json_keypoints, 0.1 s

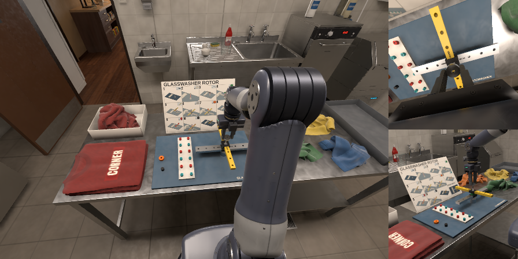R 516 -59 147, 0 0 -100, 0 -100 0, 33. Base. Head -6 45. Camera 22 145 706, 70 -7 -71, -10 -100 0
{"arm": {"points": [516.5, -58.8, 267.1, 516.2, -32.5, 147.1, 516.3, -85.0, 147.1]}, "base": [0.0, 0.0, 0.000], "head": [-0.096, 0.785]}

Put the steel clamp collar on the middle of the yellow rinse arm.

{"arm": {"points": [515.3, -58.3, 263.1, 515.0, -48.1, 143.1, 515.0, -68.4, 143.1]}, "base": [0.0, -0.1, 0.000]}
